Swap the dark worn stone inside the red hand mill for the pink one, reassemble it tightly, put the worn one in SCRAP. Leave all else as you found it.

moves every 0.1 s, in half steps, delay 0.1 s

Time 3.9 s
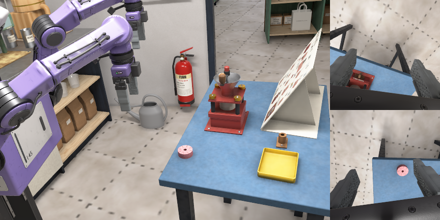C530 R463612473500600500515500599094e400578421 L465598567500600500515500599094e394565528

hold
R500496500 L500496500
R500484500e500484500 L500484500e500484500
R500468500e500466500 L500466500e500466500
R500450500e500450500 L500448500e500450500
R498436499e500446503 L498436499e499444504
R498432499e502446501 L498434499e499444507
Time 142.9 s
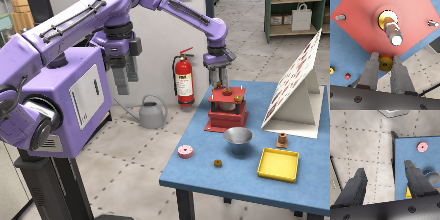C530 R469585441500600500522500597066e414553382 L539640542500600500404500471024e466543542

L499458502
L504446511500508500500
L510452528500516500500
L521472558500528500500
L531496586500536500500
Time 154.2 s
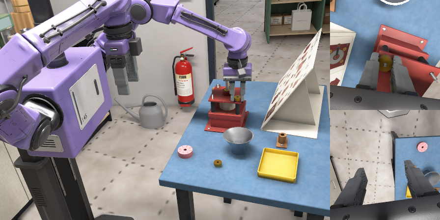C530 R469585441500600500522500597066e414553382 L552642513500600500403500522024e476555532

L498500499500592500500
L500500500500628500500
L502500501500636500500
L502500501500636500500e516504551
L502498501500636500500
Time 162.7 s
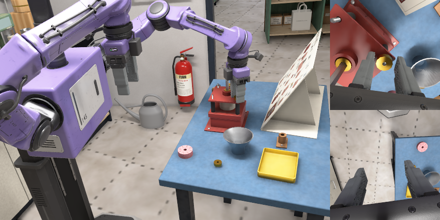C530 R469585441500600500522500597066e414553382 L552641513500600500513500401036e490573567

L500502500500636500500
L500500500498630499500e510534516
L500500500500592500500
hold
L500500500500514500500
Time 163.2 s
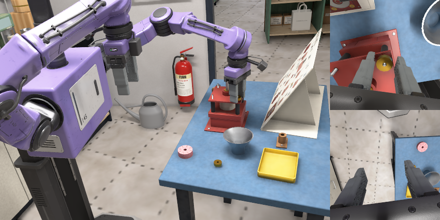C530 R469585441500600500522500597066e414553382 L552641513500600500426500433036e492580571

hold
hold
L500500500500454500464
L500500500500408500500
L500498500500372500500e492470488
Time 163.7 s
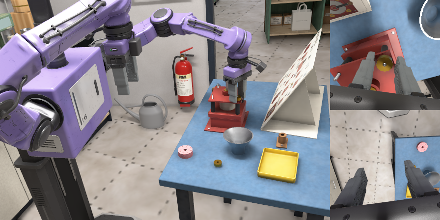C530 R469585441500600500522500597066e414553382 L552641513500600500425500433034e492580571

L498498499500364500500
L498498499500362500500
L498498499500362500500
L498498499500362500500e490468481
L498498499500362500500
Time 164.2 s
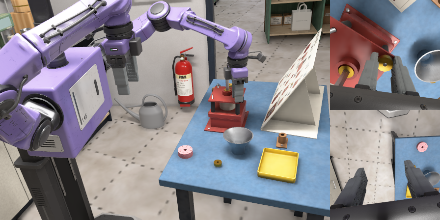C530 R469585441500600500522500598066e414553382 L552641513500600500515500401026e490573567

L498498499500364500500
L498498499500364500500
L498500499500364500500
L498500499500362500500e487472470
L498500499500362500500
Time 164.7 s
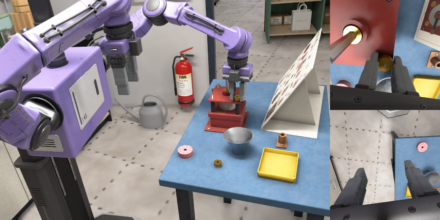C530 R469585441500600500522500598066e414553382 L552641513500600500593500462026e487566562

L498500499500362500500
L498500499500364500500
L498500499502364501500
L498500499502364501500
L498500499502362501500e486482458
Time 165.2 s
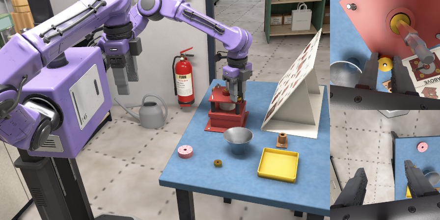C530 R469585441500600500522500597066e414553382 L552641513500600500580500560026e484560554

L498500499500362500500
L498500499500362500500
L498500499500364500500
L498500499500364500500
L498500499500364500500
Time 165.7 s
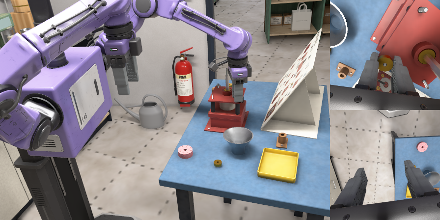C530 R469585441500600500522500597066e414553382 L552641513500600500489500599025e480556544

L498500499500362500500
L498500499500362500500
L498500499500370500500
L498500499500410500500
L498500499500454500500
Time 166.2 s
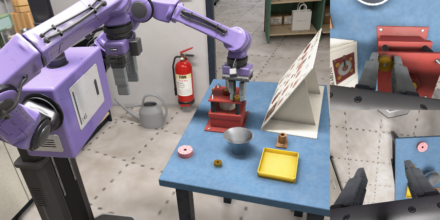C530 R469585441500600500522500597066e414553382 L552641513500600500409500542025e477555534

hold
hold
hold
L498500499500546500511
L498500499500592500500
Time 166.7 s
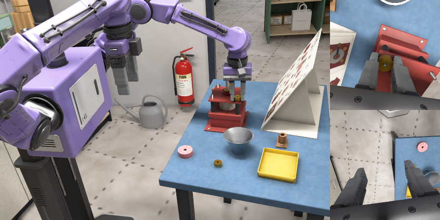C530 R469585441500600500522500597066e414553382 L552641513500600500402500522025e476555532

L498500499500628500500e515502547
L502500501500636500500
L502500501500638500500
L502498501500638500500
L500498500500638500500
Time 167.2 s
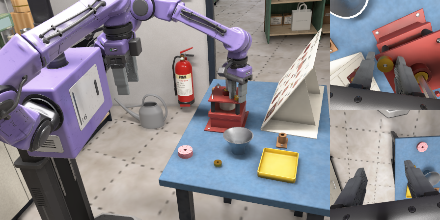C530 R469585441500600500522500597066e414553382 L552641513500600500451500587036e479556540

L500498500500636500500
L500500500500636500500
L500500500500636500500
L500500500500638500500e519520548
L500500500500638500500
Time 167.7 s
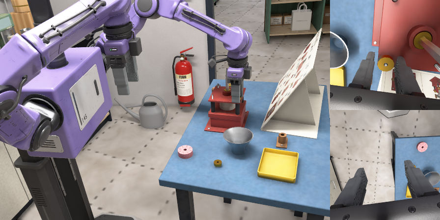C530 R469585441500600500522500597066e414553382 L552641513500600500550500587036e482558550

L499500502500638500500
L500500500500636500500
L500500500500636500500
L500500500500636500500
L500500500500636500500e515534537
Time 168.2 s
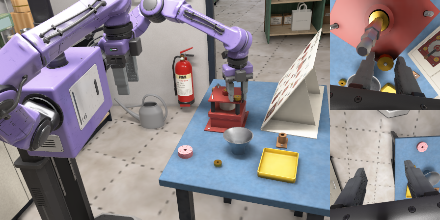C530 R469585441500600500522500597066e414553382 L552641513500600500600500501036e486563559

L500500500498636499500
L500500500500636500500
L502500501500638500500
L500500500500638500500
L500500500500638500500e510536525
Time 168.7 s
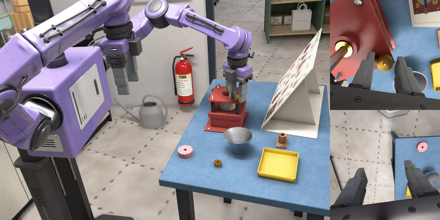C530 R469585441500600500522500597066e414553382 L552641513500600500552500415036e489570565

L499500502500636500500
L499500502500636500500
L500500500500636500500
L500500500500630500500
L500500500500592500500e506526511
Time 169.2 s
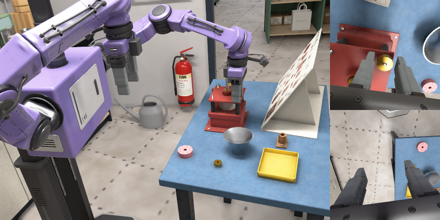C530 R469585441500600500522500597066e414553382 L552641513500600500453500412036e491577570

L500500500
hold
hold
hold
L500500500500454500464
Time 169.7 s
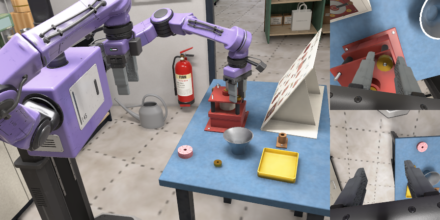C530 R469585441500600500522500597066e414553382 L552641513500600500422500437036e492581571

L500500500500408500500
L498498499500374500500
L498498499500364500500e491468486
L498500499500362500500
L498500499500362500500
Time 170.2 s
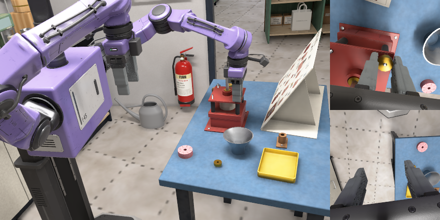C530 R469585441500600500522500597066e414553382 L552641513500600500474500403026e491576569

L498500499500364500500
L498500499500364500500e487468478
L498500499500364500500
L498500499500362500500
L498500499500362500500
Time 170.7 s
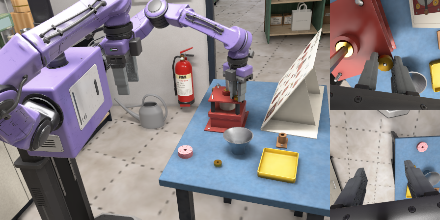C530 R469585441500600500522500597066e414553382 L552641513500600500570500428026e488569565

L498500499500362500500e487470470
L498500499500364500500
L498500499500364500500
L498500499500362500500
L498500499500362500500
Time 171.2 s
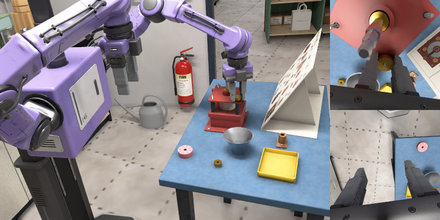C530 R469585441500600500522500597066e414553382 L552641513500600500597500523026e485562558

L498500499500362500500e484480460
L498500499500364500500
L498500499500364500500
L498500499500364500500
L498500499502362501500
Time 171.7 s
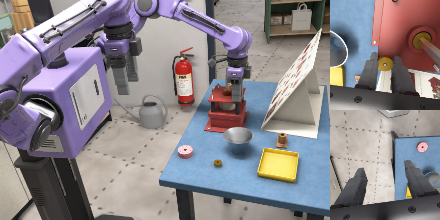C530 R469585441500600500522500597066e414553382 L552641513500600500530500595026e481557548

L498500499500362500500
L498500499500362500500
L498500499500364500500e487496460
L498500499500364500500
L498500499500372500500
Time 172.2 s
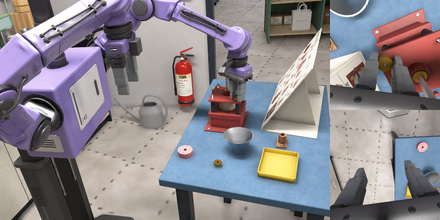C530 R469585441500600500522500597066e414553382 L552641513500600500433500574026e478555538

L498500499500408500500
hold
hold
hold
hold
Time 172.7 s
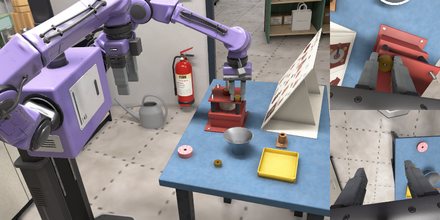C530 R469585441500600500522500598066e414553382 L552641513500600500402500522026e476555533

L498500499500546500510
L498500499500592500500
L498500499500628500500
L500500500500638500500
L500500503500638500500
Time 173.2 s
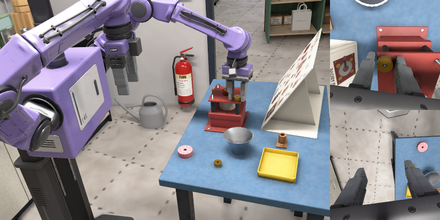C530 R469585441500600500522500597066e414553382 L552641512500600500420500560036e477555536

L502500501500638500500
L500500500500638500500
L500500500500638500500e519514551
L500498500500636500500
L502500501500636500500
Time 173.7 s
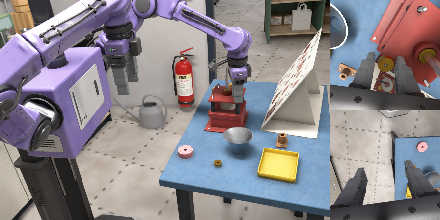C530 R469585441500600500522500597066e414553382 L552641512500600500512500599036e481556546

L500500500500636500500
L500500500500636500500
L500500500500636500500
L500498500500636500500e517528541
L500500500500638500500
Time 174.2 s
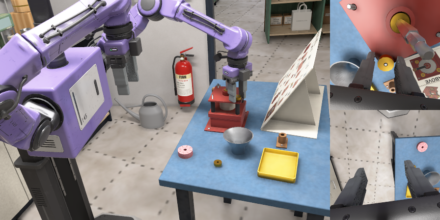C530 R469585441500600500522500597066e414553382 L552641513500600500591500541036e484561556

L500500500500638500500
L500500500500638500500
L500500500500636500500
L500498500498636499500e512532532
L500500500498636499500
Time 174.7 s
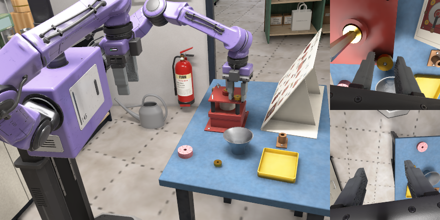C530 R469585441500600500522500597066e414553382 L552641512500600500582500443036e488567563

L500500500498636499500
L500500500500636500500e513536522
L500500500500636500500
L500500500500638500500
L500500500500638500500
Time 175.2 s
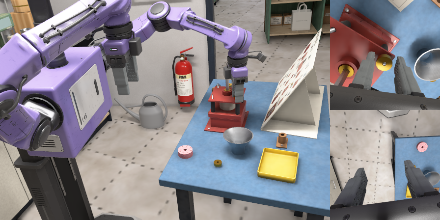C530 R469585441500600500522500597066e414553382 L552641513500600500493500400036e490575568

L499500502500630500500e508534515
L499500502500590500500
L500500500500546500500
L500500500
hold
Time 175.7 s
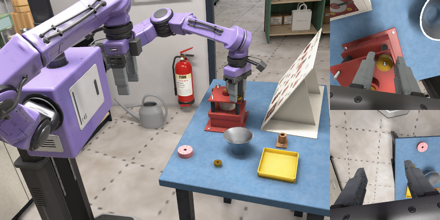C530 R469585441500600500522500597066e414553382 L552641513500600500423500436036e492581571

hold
L500500500500454500464
L500500500500408500500
L498498499500374500500
L498498499500364500500e491468486
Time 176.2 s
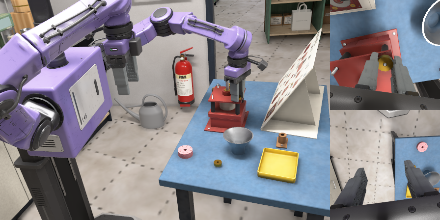C530 R469585441500600500522500597066e414553382 L552641513500600500438500421025e492579570

L498498499500364500500
L498498499500362500500
L498498499500362500500
L500498500500362500500e488468477
L500496500500364500500
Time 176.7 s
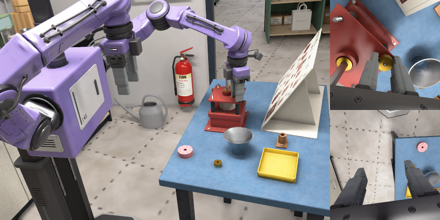C530 R469585441500600500522500598066e414553382 L552641513500600500525500403025e489571567

L500496500500364500500
L500496500500364500500
L500496500500362500500e488470468
L498496499500362500500
L498496499500362500500
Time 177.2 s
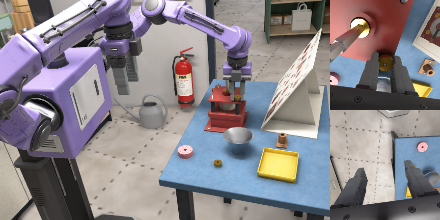C530 R469585441500600500522500597066e414553382 L552641513500600500598500482024e486564561

L498496499500364500500
L498496499502364501500
L498496499502362501500e486480461
L498496499500362500500
L498494499500362500500
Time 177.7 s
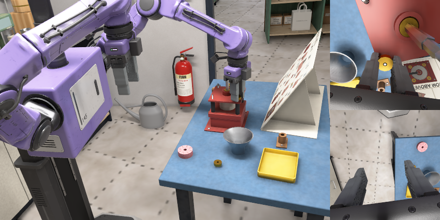C530 R469585441500600500522500597066e414553382 L552641513500600500566500575024e483559552

L498494499500364500500
L498494499500364500500
L498494499500364500500
L498494499500362500500
L498498499500362500500
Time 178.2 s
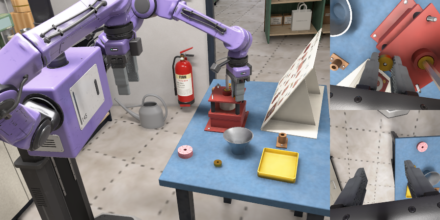C530 R469585441500600500522500597066e414553382 L552640513500600500469500595024e479555542

L498500499500364500500
L498500499500372500500
L498498499500410500500
L498498499500452500500
hold
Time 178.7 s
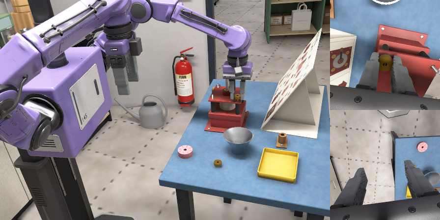C530 R469585441500600500522500597066e414553382 L552640513500600500404500529024e476555533

hold
L498500499
L498496499
L498480499
L498462499
L498452496500506500500
